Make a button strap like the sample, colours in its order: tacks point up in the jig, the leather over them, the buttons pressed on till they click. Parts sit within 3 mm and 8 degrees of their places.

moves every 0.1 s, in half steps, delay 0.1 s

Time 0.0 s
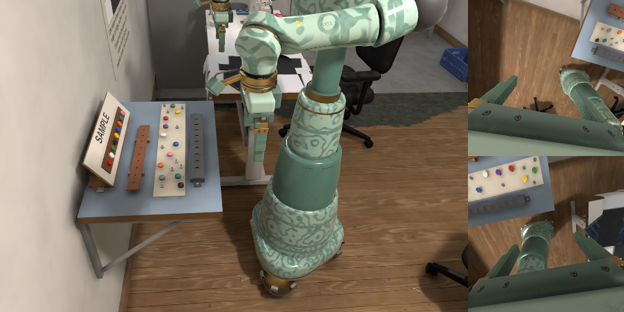C539 R489648594500600501488499599110e559597614 L512620408499600500488500599110e582553424

hold
R500502500 L500502500
R500510500e500512500 L500510500e499504496
R500522500e500524500 L502522500e499512494
R502534500e500536500 L502534500e501522494
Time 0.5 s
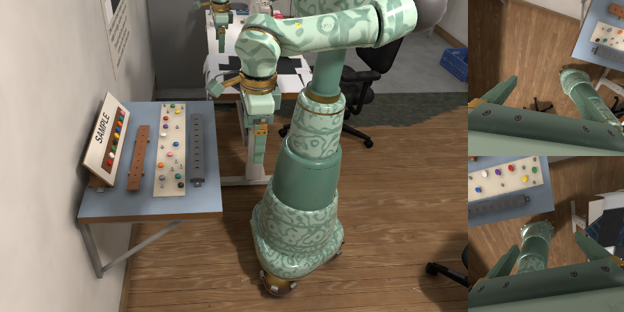C539 R489649594500600501488499599110e559597614 L512622408499600500488500599110e582553424

R500544500e500540502 L500544500e499530496
R500554500e499544504 L500552500e496538498
R500552500e500544502 L500550500e498540498
R502546502e500544500 L500546502e498540498
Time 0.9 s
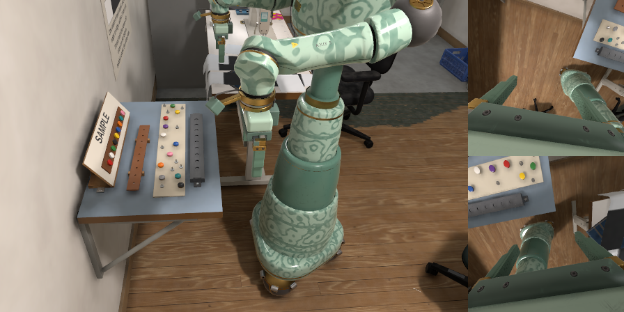C539 R489659594500600501488499599110e559605614 L512632408500600500488500599110e581560423

R502540502e500542500 L500540500e500536498
R500538500e500542500 L502538500e500536498
R500540500e500542500 L502540500e500536498
R500542500e500542500 L500542502e498538498
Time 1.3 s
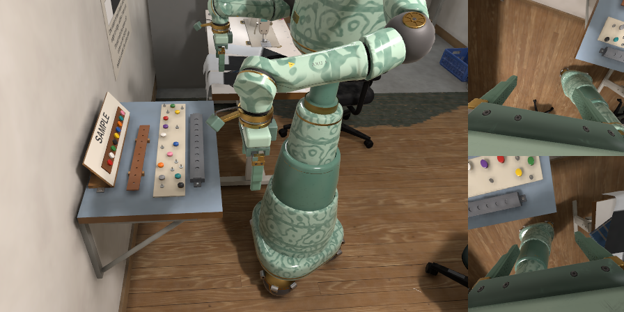C539 R489668594500600501488499599110e559615614 L512640408499600500488500599110e581568422

R500540500e500542500 L498540500e498538498
R500542500e500542500 L500540500e500538498
R500542500e500542500 L502542500e500538498
R502542500e500542500 L502542500e500538498
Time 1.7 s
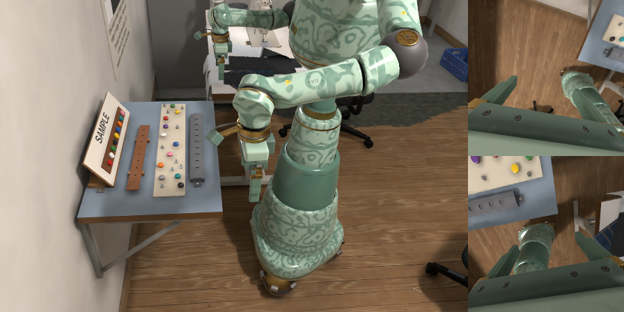C539 R489677594500600501488499599110e559623614 L512649408499600500488500599110e581576422

R502540502e500542500 L500540500e498536498
R500538502e500542498 L500538500e498534498
R500540500e500542500 L500540502e500536498
R500540500e500542500 L500540502e500538498
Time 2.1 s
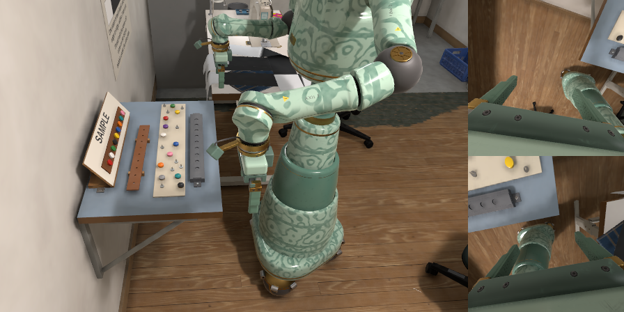C539 R489686594500600501488499599110e559632614 L512658408499600500488500599110e581583422

R500542500e500542500 L500540500e498536498
R500536500e500542498 L500534500e501532496
R500526500e501542494 L502526500e501526494
R500512500e501526496 L502514500
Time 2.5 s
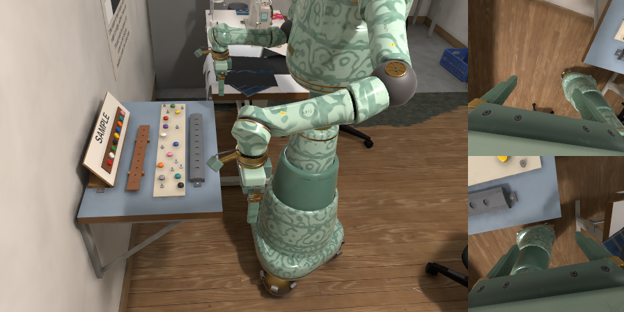C539 R489694594500600501488499599110e559641614 L512666408499600500488500599110e581591421

Re500508498
hold
hold
hold
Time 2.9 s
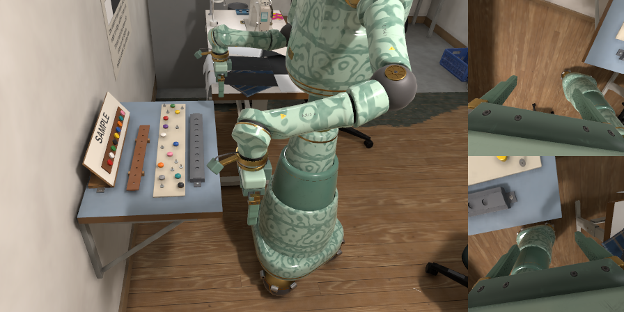C539 R489695594500600501488499599110e559644614 L512667408499600500488500599110e581593420

L500500500
Re500506498 Le500500498
Re501516492 L500498500e502504496
R500498500e502526488 Le505508495
Re500532484 Le505512493
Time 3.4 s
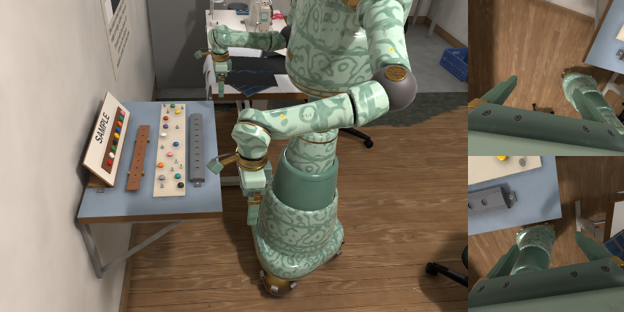C539 R489695594500600501488499599110e559646613 L512667408499600500488500599110e581593420

R500498502e501534480 Le505512493
Re501532478 Le503512492
R500502500e500526482 L500500502e503510494
R500502500e500518488 Le502508496
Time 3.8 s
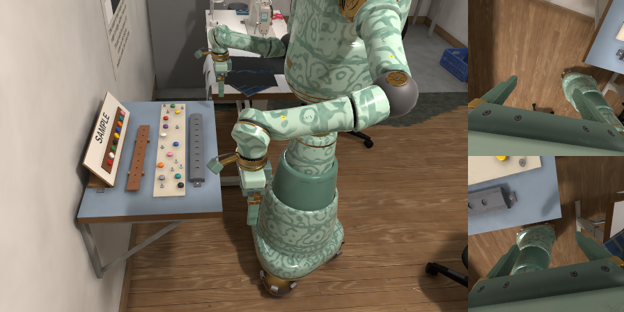C539 R489695594500600501488499599110e559653609 L512667408499600500488500599110e582595419

hold
hold
hold
hold
Re499500510
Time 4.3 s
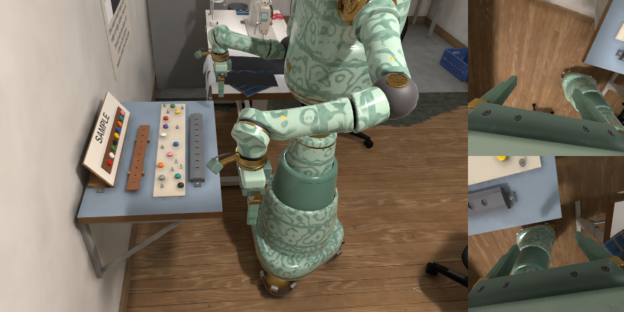C539 R489695594500600501488499599110e559655608 L512667408499600500488500599110e582596418

Re491500541
Re478498574
Re470492593
Re463484596
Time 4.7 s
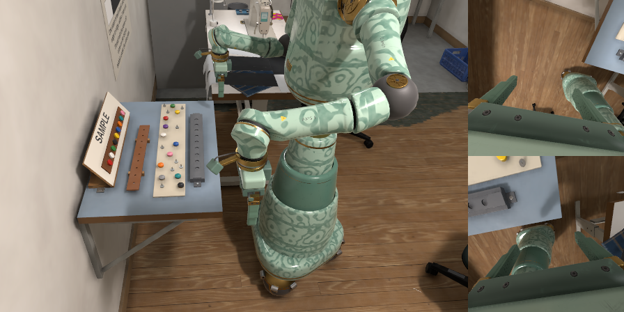C539 R489695594499600501488499599110e557655615 L512667408499600500488500599110e582597418

R502500500e455474595
Re450464590
Re447456584
R502500502e444450575
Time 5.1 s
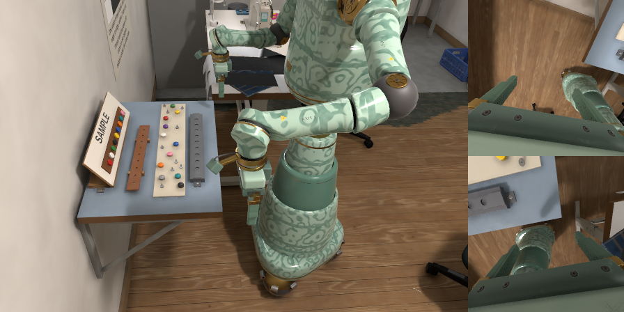C539 R489695594499600501488499599110e548650634 L512667408499600500488500599110e582597418

Re443446567
R502500502e442442557
Re441440547
Re443438537
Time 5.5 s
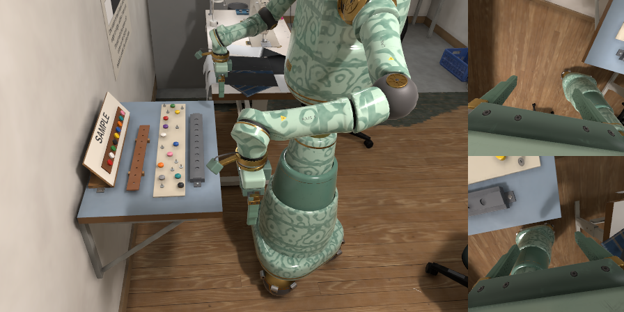C539 R489695594499600501488499599110e537639648 L512667408499600500488500599110e582597418

R502500502500500498500e444438529
Re447438521
Re450440516
R500498502e452438510
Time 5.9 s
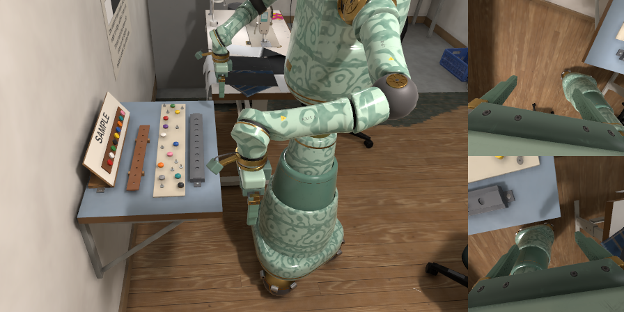C539 R490695594499600501488499599110e525626655 L512667408499600500488500599110e582597418

Re463452503
R500498502
L502500500
hold
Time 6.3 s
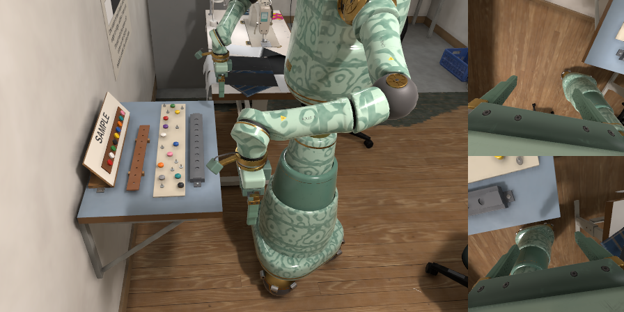C539 R489695594500600501488499599110e518617656 L512667408499600500488500599110e582597418

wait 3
R500498500
Re496504503 L500498500e502504498
Re495508505 Le502506496
Re495512507 Le502508496
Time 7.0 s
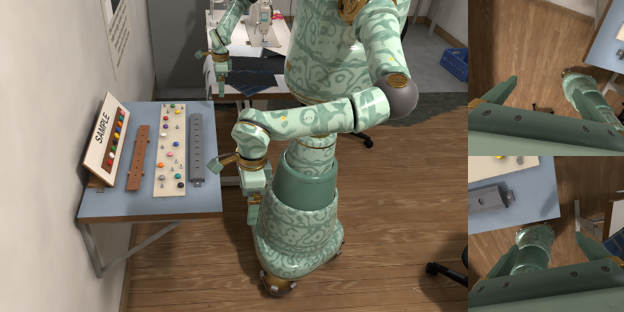C539 R489695594500600501488499599110e518617656 L512667408499600500488500599110e582597418

Re495512507 Le502506496
Re495514507 Le502510496
Re493514507 Le504510497
R500498500e493518507 Le504512497
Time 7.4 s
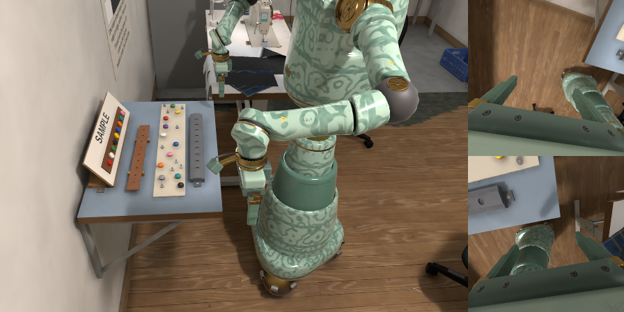C539 R489695594500600501488499599110e517620658 L512667408499600500488500599110e583598417

Re491520509 L500498500e503514494
Re491520509 L500496500e503514494
Re491522509 Le502514496
Re489522509 Le502514496
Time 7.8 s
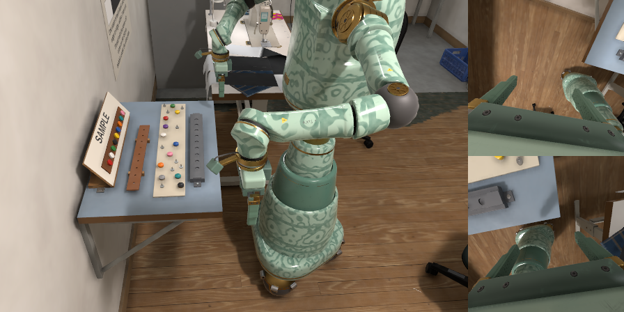C539 R489695594500600501488499599110e515624659 L512667408499600500488500599110e583601416

Re487522508 Le502518496
Re487522508 Le502518496
Re487524506 Le502518498
Re487524506 Le502518498
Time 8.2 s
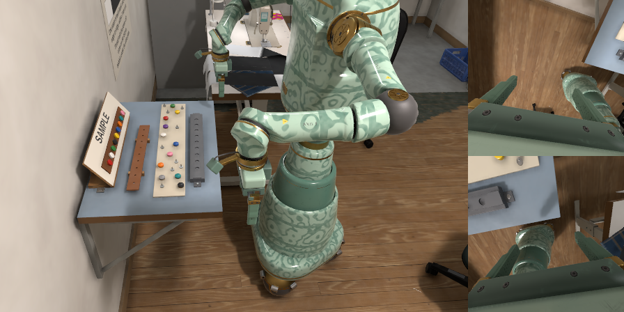C539 R489695594499600501488499599110e512629661 L512667408499600500488500599110e584604415

Re487522506 Le502518498
Re487520506 Le502516500
Re485520504 Le500516500
Re485520504 Le500518500
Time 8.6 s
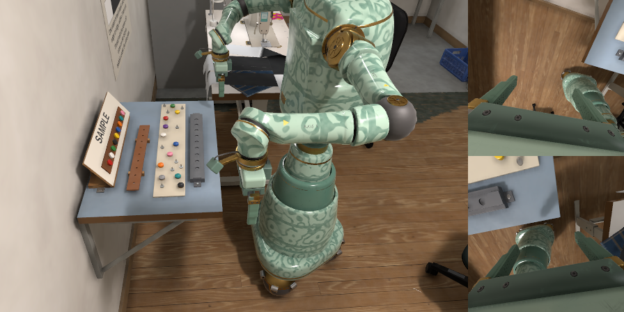C539 R489695594499600501488499599110e510633663 L512667408499600500488500599110e584608415

Re485520504 Le502518500
R500500502e485520504 Le500516502
Re485522504 Le500516502
Re486518502 Le500516502
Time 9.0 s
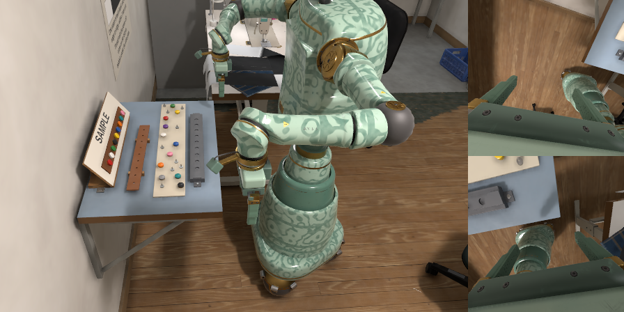C539 R489695594499600500488499599110e507638664 L512667408499600500488500599110e584611415

Re488514500 L500500500e500512502
Re490512501 Le500510502
Re492512501 Le500508502
R500502500e492510499 Le500508502
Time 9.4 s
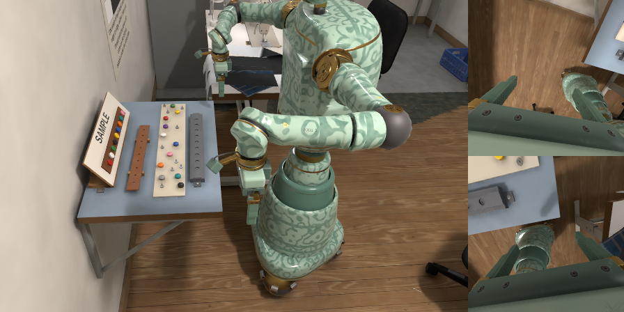C539 R489695594499600500488499599110e505641664 L512667408499600500488500599110e584614416

R500502500e494506499
Re496504499 L500502500
hold
hold
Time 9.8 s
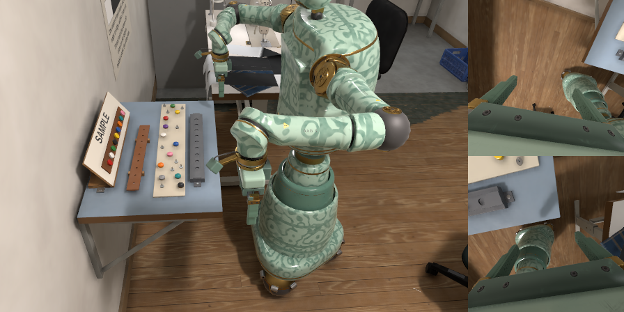C539 R489695594500600501488499599110e503642664 L512667408500600500488500599110e584615416

hold
B501502500
B505510500
B510522500
B516534500
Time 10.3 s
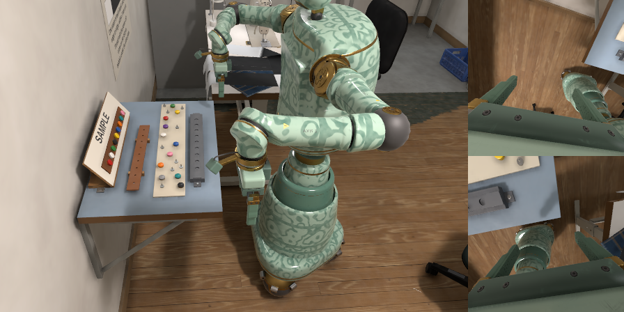C539 R489695593500600500488500599110e503642663 L511667407500600500488500599110e583615415

B521545500
B525552499
B527556499
B527556499
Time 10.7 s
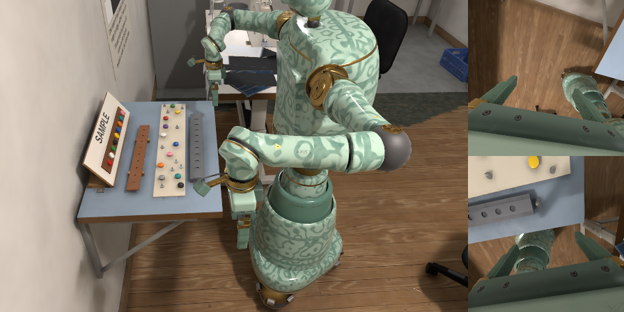C539 R483695574500600500488500599110e497642645 L505667389500600500488500599110e577615396

B525553500
B522547500
B518538500
B513527499
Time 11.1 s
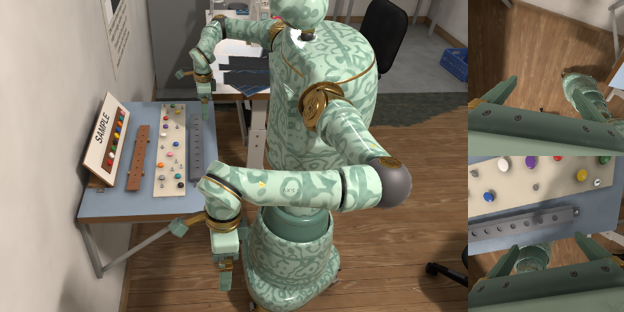C539 R475695550500600501488499599110e489642621 L497668365500600500488500599110e569615373

L503496506 B507514500
hold
hold
hold
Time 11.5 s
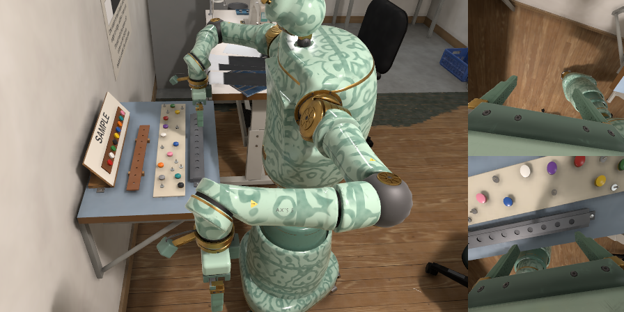C539 R472695543500600501488499599110e486642613 L494668357500600500488500599110e567615365

hold
R486502512500500500460
R472504533500502500460
R448506560500502500460
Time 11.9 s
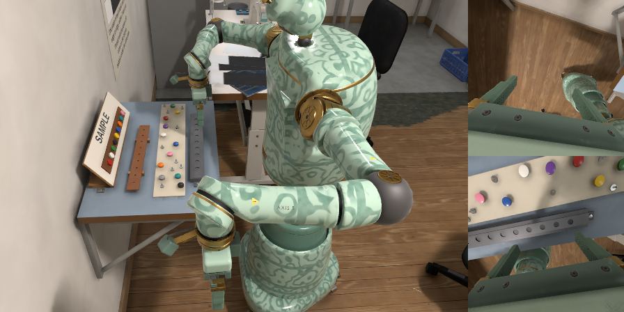C539 R472695544500600501488499599095e487642614 L494668357500600500488500599110e567615365

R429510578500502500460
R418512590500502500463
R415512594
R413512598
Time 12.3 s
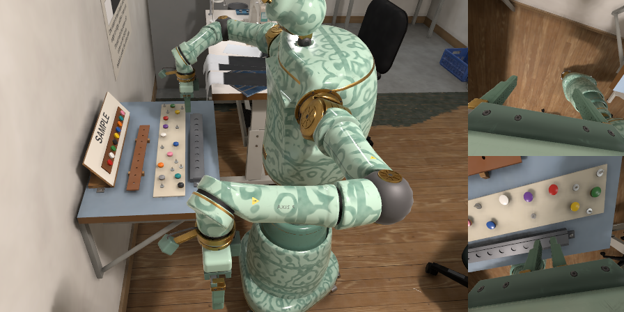C539 R458697559500600500489500599018e494642621 L494667358500600500488500599110e567615365

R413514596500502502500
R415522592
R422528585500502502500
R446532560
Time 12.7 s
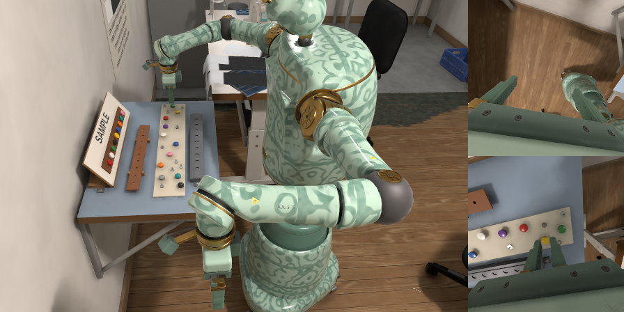C539 R440701579500600500490500600018e497643623 L494667358500600500488500599110e567615365

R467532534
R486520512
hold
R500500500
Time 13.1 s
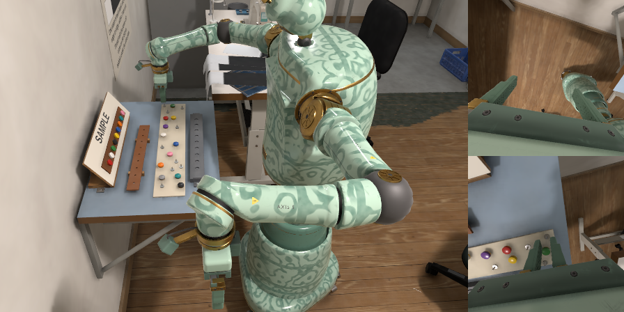C539 R432707588500600500491500600018e496646622 L494667358500600500488500599110e567615365

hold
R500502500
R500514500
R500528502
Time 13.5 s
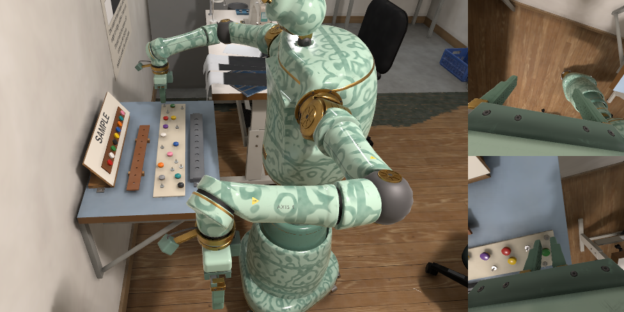C539 R432707588500600500491500600018e496646622 L494667358500600500488500599110e567615365

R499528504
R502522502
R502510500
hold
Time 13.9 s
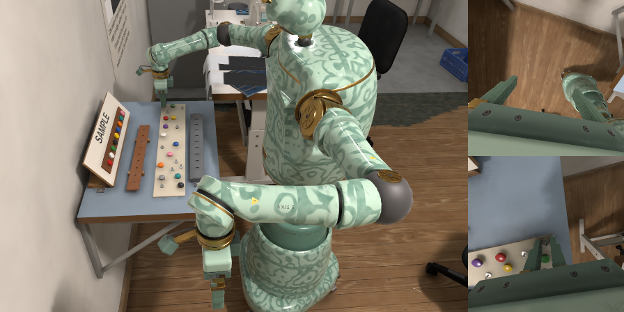C539 R432713589500600500491500600018e496648621 L494667358500600500488500599110e567615365

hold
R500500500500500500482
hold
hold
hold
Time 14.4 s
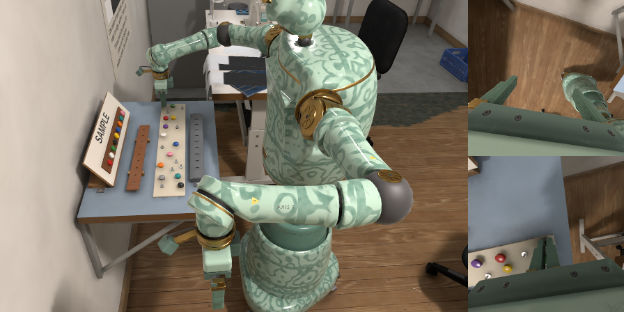C539 R432713588500600500491500600003e496648621 L494667358500600500488500599110e567615365

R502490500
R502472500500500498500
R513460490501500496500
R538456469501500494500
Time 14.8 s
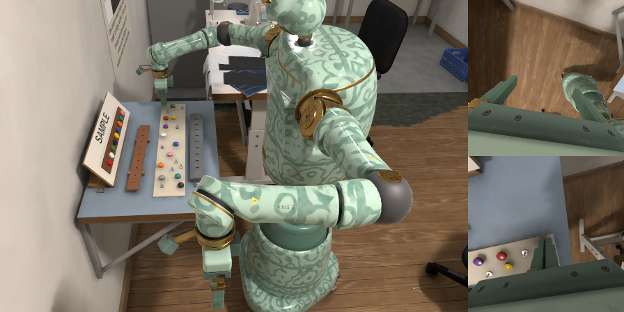C539 R432710589500600500491500600002e496647621 L494667358500600500488500599110e567615365

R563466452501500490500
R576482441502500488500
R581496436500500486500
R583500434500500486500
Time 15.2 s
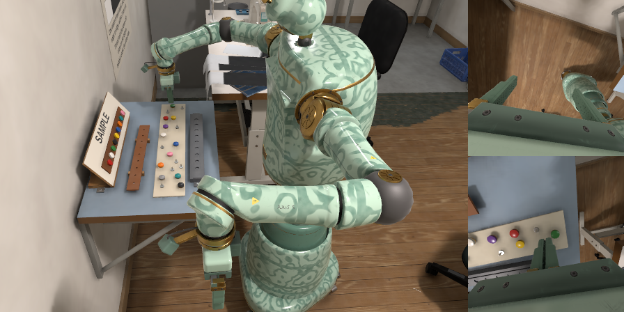C539 R443704580505600501491499600002e497644623 L495667358500600500488500599110e567615365

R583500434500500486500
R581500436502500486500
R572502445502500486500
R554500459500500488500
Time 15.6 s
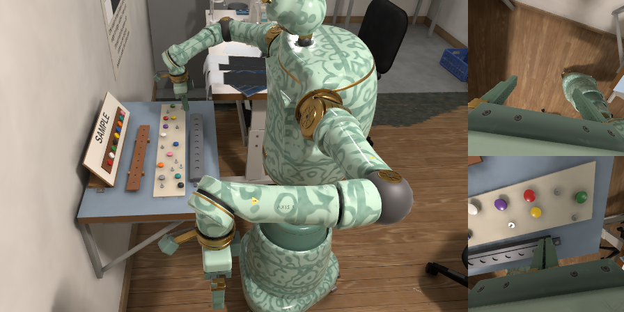C539 R460704566515599502491500600002e496644622 L495667358500600500488500599110e567615365

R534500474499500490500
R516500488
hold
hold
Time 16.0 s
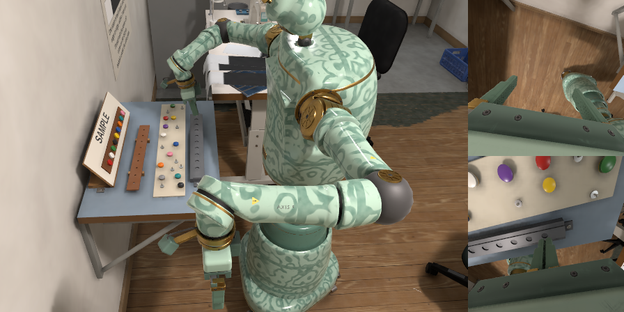C539 R467704560521598502491500600002e493644620 L494667358500600500488500599110e567615365

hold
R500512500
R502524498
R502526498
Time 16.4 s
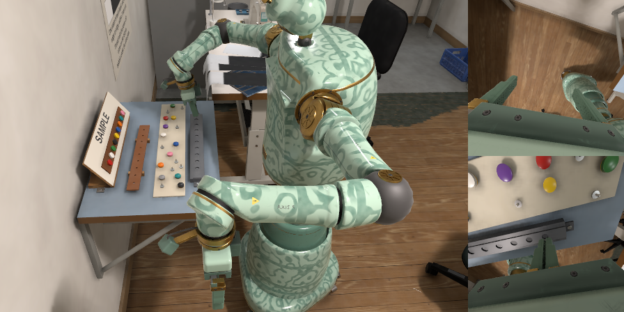C539 R467706560521598502491500600002e493645620 L494667358500600500488500599110e567615365

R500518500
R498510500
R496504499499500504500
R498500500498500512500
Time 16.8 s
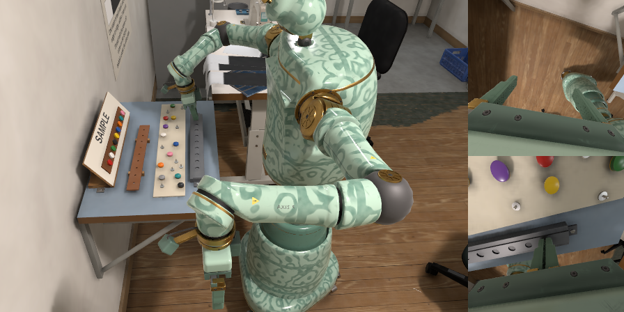C539 R467709560521598502491500600002e494647619 L494667358500600500488500599110e567615365

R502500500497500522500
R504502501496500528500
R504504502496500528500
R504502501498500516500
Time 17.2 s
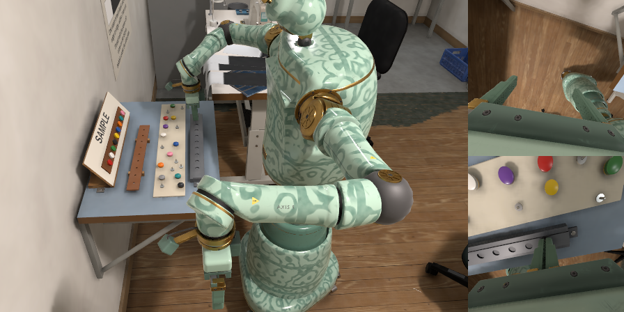C539 R467710560505600500491500600002e497647622 L494667358500600500488500599110e567615365

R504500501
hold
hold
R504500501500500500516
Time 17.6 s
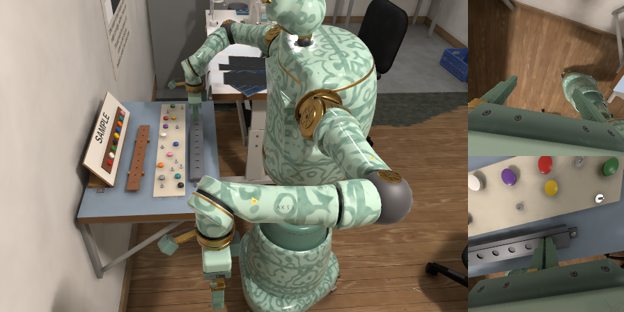C539 R467710560500600500491500600003e499647624 L494667358500600500488500599110e567615365

hold
hold
hold
R500496500
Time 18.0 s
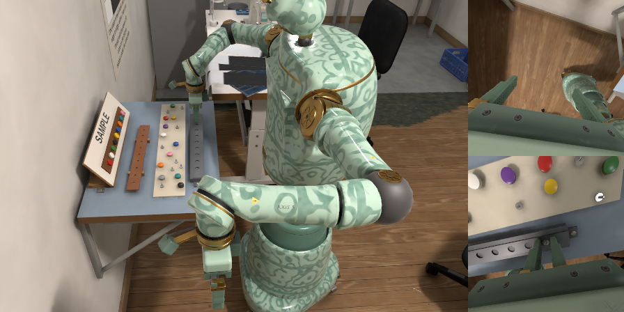C539 R468710560500600500491500600019e500647624 L494667358500600500488500599110e567615365

R500480502
R495462509
R472464543
R450480576
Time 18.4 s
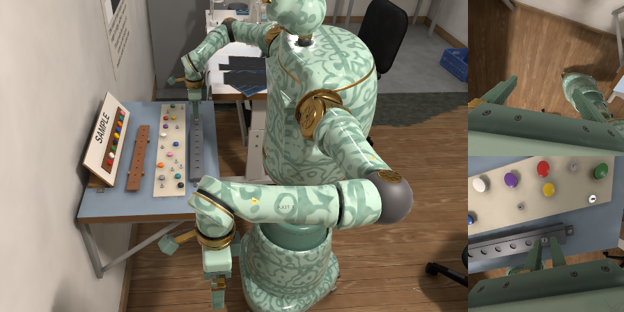C539 R467705561500600500491500600019e500645625 L494667358500600500488500599110e567615365

R437492595
R438500593
R450502574
R467502552
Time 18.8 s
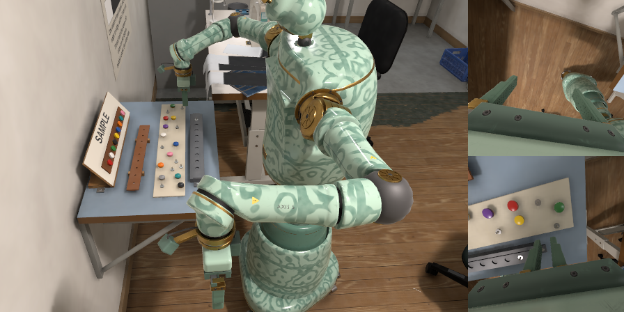C539 R454704580500600500491500600019e506642629 L494667358500600500488500599110e567615365

R484500528
hold
hold
hold
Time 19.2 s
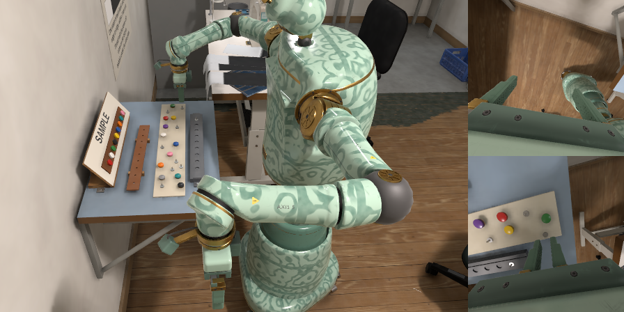C539 R451704585500600500491500600019e507641630 L494667358500600500488500599110e567615365

hold
R500526498
R502548498
R502546500
